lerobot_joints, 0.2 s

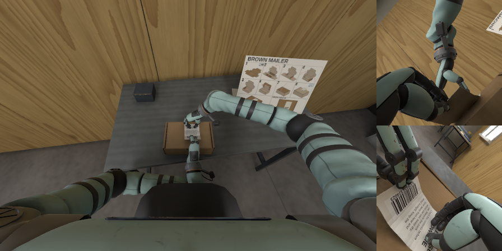R joints 59 36 -66 88 103 -61 -20, 448 -19 889, 0 0 -100, 2 100 0, 13, tips 13 26 104, 18 50 104, 3 52 104. L joints 30 11 -87 99 -28 -123 132, 362 -21 911, 86 10 -50, -50 -1 -86, 0, tips 13 -35 103, 17 -42 104, 4 -43 105. Torso joints 308. Base. Head 0 53. Camera 96 -1 1425, 56 0 -83, 0 -100 0
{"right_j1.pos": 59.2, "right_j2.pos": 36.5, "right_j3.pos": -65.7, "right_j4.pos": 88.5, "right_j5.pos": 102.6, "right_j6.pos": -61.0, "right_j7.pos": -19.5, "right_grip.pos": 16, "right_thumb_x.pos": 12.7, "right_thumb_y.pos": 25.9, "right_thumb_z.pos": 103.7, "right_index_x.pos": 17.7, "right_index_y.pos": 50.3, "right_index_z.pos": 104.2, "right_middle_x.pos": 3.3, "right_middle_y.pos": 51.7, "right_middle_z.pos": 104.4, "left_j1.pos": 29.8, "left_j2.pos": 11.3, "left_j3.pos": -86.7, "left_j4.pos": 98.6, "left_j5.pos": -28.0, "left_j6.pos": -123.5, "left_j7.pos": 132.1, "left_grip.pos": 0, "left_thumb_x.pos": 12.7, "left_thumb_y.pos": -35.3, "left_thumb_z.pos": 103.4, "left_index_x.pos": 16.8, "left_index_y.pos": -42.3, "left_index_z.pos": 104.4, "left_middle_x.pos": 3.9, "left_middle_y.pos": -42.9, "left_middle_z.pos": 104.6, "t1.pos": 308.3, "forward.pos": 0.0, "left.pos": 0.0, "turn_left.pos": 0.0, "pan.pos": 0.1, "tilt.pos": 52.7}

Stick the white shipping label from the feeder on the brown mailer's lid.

{"right_j1.pos": 58.6, "right_j2.pos": 36.1, "right_j3.pos": -65.8, "right_j4.pos": 87.7, "right_j5.pos": 102.4, "right_j6.pos": -60.7, "right_j7.pos": -20.4, "right_grip.pos": 0, "right_thumb_x.pos": 14.7, "right_thumb_y.pos": 41.9, "right_thumb_z.pos": 99.7, "right_index_x.pos": 17.7, "right_index_y.pos": 44.0, "right_index_z.pos": 102.7, "right_middle_x.pos": 3.3, "right_middle_y.pos": 48.3, "right_middle_z.pos": 103.6, "left_j1.pos": 29.8, "left_j2.pos": 11.4, "left_j3.pos": -86.7, "left_j4.pos": 98.8, "left_j5.pos": -27.9, "left_j6.pos": -123.5, "left_j7.pos": 132.0, "left_grip.pos": 0, "left_thumb_x.pos": 14.7, "left_thumb_y.pos": -52.3, "left_thumb_z.pos": 95.4, "left_index_x.pos": 16.9, "left_index_y.pos": -29.3, "left_index_z.pos": 97.4, "left_middle_x.pos": 3.9, "left_middle_y.pos": -36.9, "left_middle_z.pos": 101.6, "t1.pos": 307.8, "forward.pos": -0.1, "left.pos": 0.0, "turn_left.pos": 0.0, "pan.pos": 0.0, "tilt.pos": 52.7}
